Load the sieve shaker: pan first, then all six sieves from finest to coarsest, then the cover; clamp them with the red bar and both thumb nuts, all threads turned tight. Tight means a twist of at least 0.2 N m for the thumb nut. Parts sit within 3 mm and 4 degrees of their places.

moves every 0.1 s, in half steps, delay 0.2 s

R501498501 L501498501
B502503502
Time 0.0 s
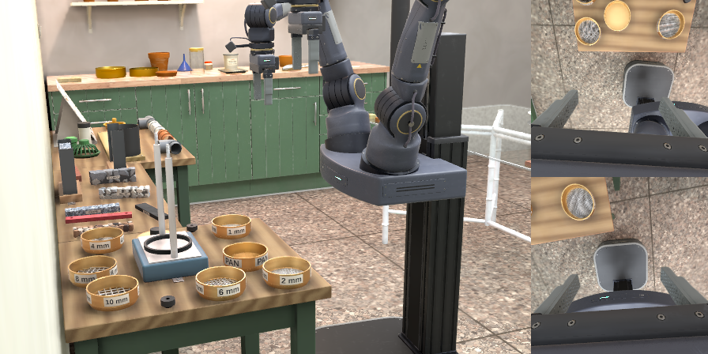C515 R497563701500600500475500597110e535486767 L522535623500600500475500597110e597487642

B509511508
B518522516
L500502494 B526532523
B532540528
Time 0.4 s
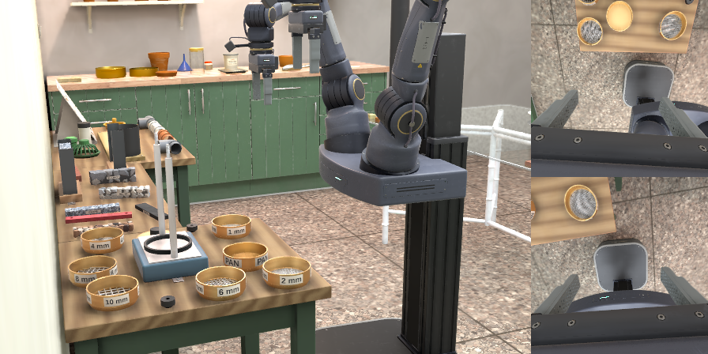C515 R496563697500600500474500596110e533486765 L523534619500600500473500596110e597487640

B536546532
B539551535
B539550536
R503500500 B536546533
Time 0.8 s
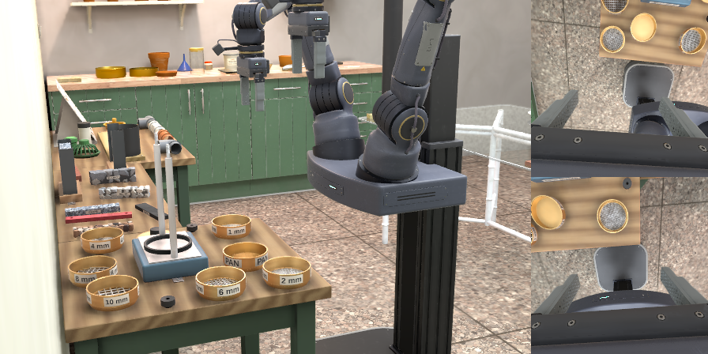C515 R489563668500600500465500594110e522486742 L522535593500600500465500594110e595487622

B533542530
B527535525
B519524518
B510512509
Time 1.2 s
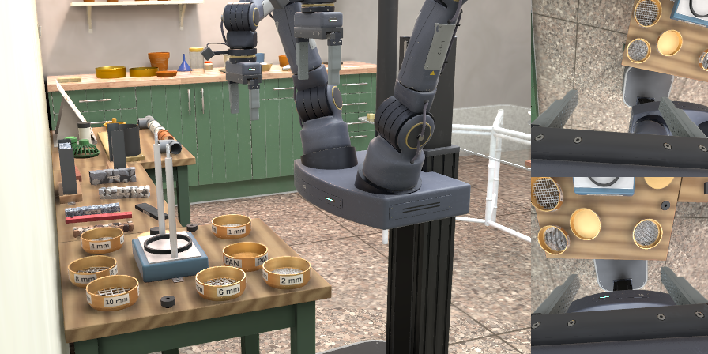C515 R486563636500600500457500590110e511486712 L526535564500600500457500590110e596487600

B507507505
B513511509
B523520517
B529525521
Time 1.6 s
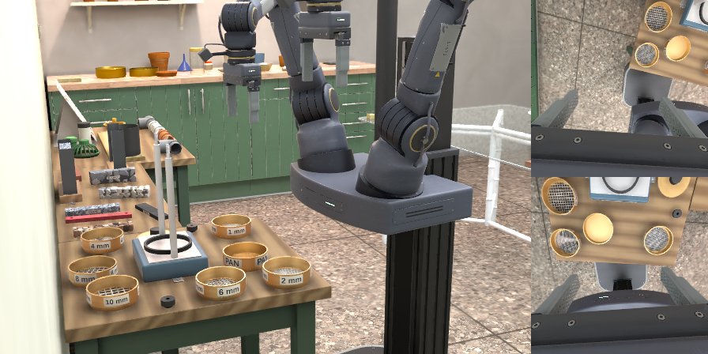C515 R485563628500600500454500589110e508486701 L527534557500600500454500589110e597487592

B527524519
B516514512
hold
hold
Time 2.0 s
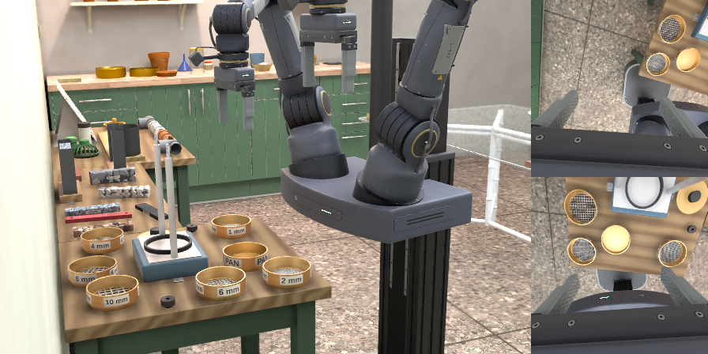C515 R482563607500600501449500586110e501486684 L528535539500600501449500586110e595487580

hold
hold
hold
hold
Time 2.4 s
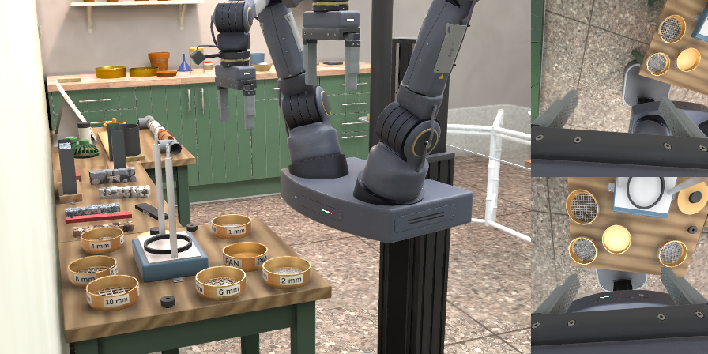C515 R483563609500600500449500586110e500486683 L529534541500600500449500586110e596487579

hold
hold
hold
R500502503500498500460 L500502503500502500460
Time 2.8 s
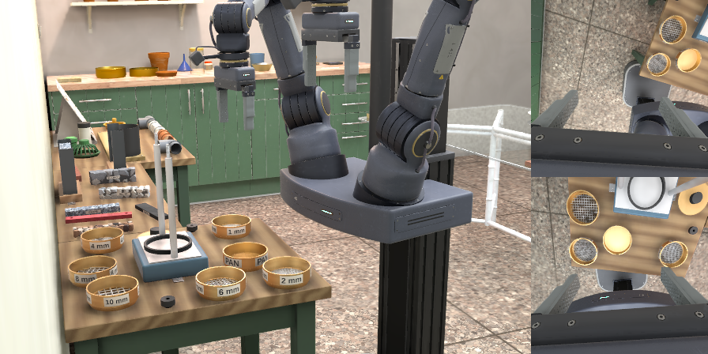C515 R482563608500600500449500586110e500486682 L528535540500600500449500586110e595487579

R497514514500492500460 L496514516500506500460
R492530528500486500460 L491530530500514500460
R484550546500476500500 L484550546500524500500
R477566558500468500500 L478566557500532500500
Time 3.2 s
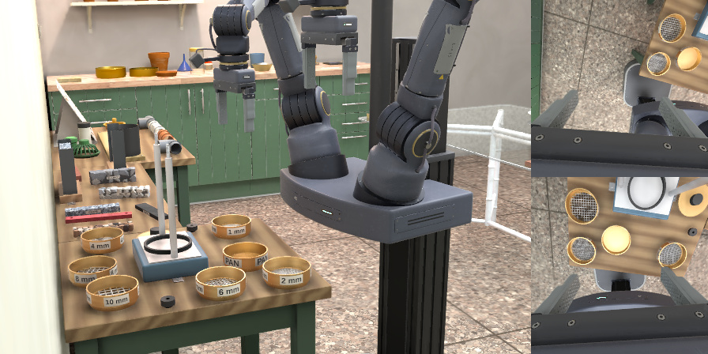C515 R482565610500600500446500584110e500486683 L528537542500600500452500588110e595487579

R474576567500462500500 L473578566500538500460
R476578568499462501500 L473580568499538501460
R476580568499462501460 L473582571500538500460
R477580567500462500460 L474580570501538501460
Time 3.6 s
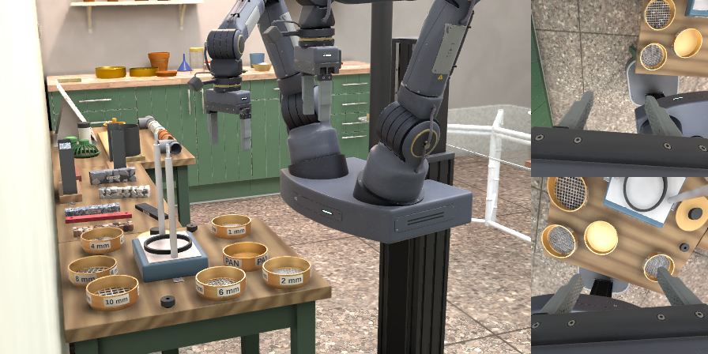C515 R477580622500600500427500569093e498487688 L522552553501600500474500597070e596487579

R476582568500460500460 L473584568501540501460
R476580568500460500467 L473582566500538500473
R476578568500462500500 L473580566500538500500
R476580568501462501500 L473582568501538501500
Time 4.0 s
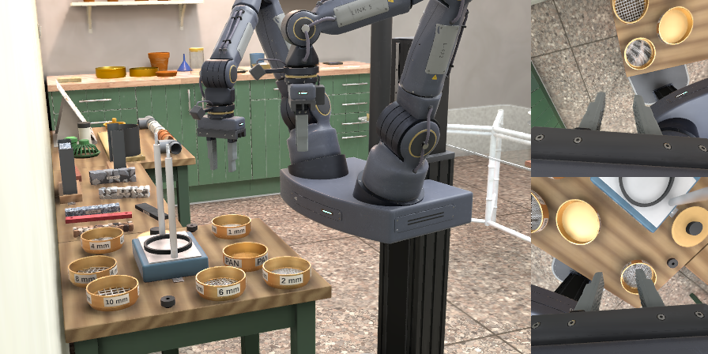C515 R471597636500600500411500545035e495488691 L516570568501600500502500600031e591487577

R476580568501460501500 L474582570501540501500
R477578567500460500500 L473580568499540501500
R477576564499462501500 L473582568499538501500
R480568558499466501500 L474582567501538501500
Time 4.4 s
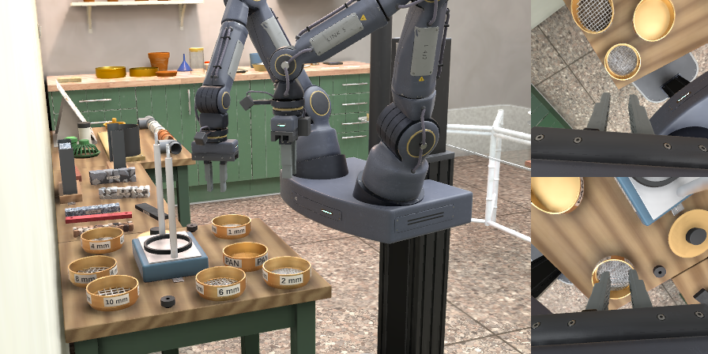C515 R466614650500600500402500518024e487491691 L510588582501600500531500595024e578487572

R485552547500474500500 L474582567501538501500
R489534528500484500500 L473580566501538501500
R495516514501492501500 L474580567500538500500
L474582567500538500500
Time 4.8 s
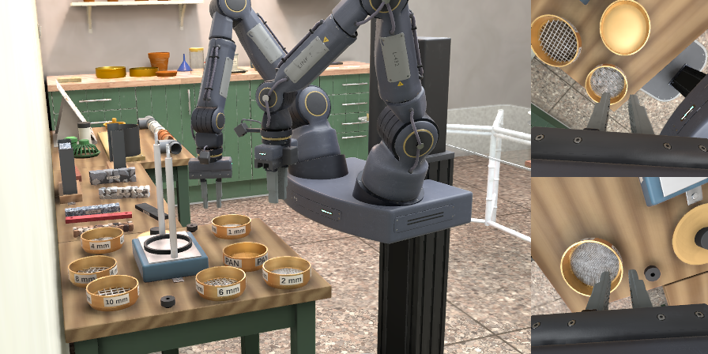C515 R462628661501600500400501496024e477498691 L504605596500600500556500583024e557491570

L476578563501536501500
L477572558501534501500
L481552543500526503500
L489536528499518501500
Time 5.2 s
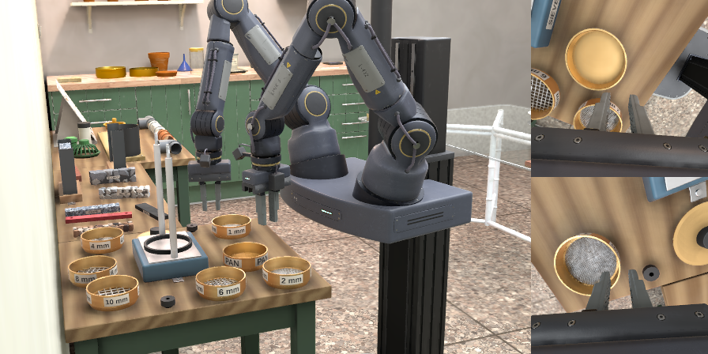C515 R461629662500600500400500493024e476499690 L499623610501600500576499564024e533500575

L496516513
L500504506
L503498500501500501500
hold
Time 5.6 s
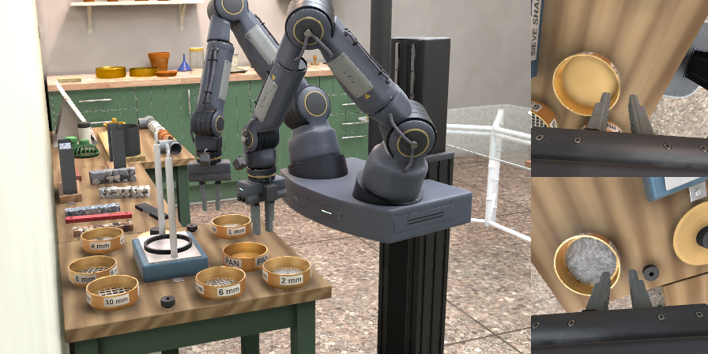C515 R461629662500600500400500494024e476499690 L496629615500600499583500556024e523505581

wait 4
R503498500 L503498500
hold
L503498500
hold
hold
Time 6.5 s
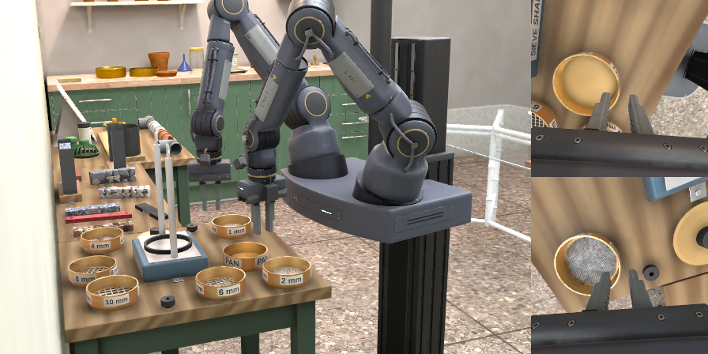C515 R461629662500600500400500494024e476499690 L496629615500600500583500556024e523505581

L501516499
L501534496
L501546499
L501546499
L501538499
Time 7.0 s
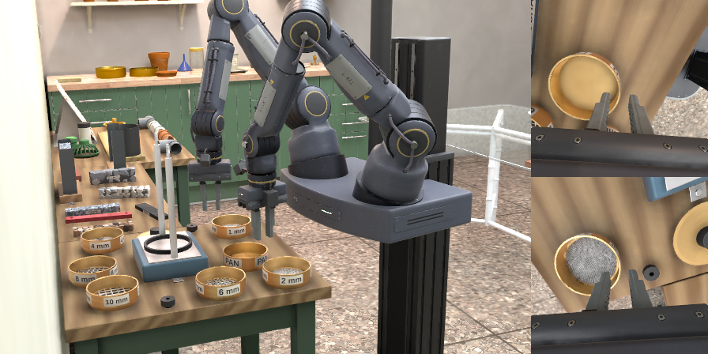C515 R461629662500600500400500494024e476499690 L496634614500600500583500556024e521507582

R503498500 L503528500
L503516500
hold
hold
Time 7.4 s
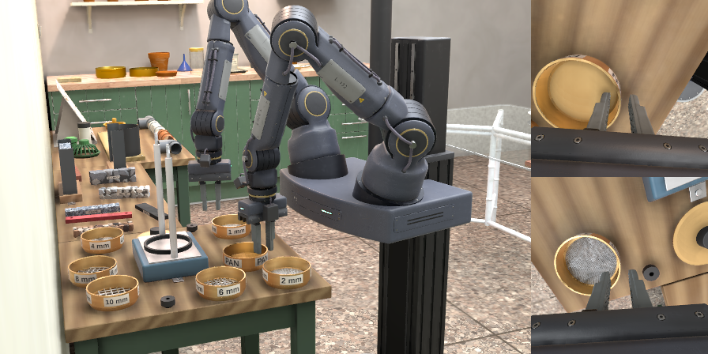C515 R461629662500600500400500494024e476499690 L496641615500600500583500556024e515512586

L503498500500500500476
hold
hold
hold
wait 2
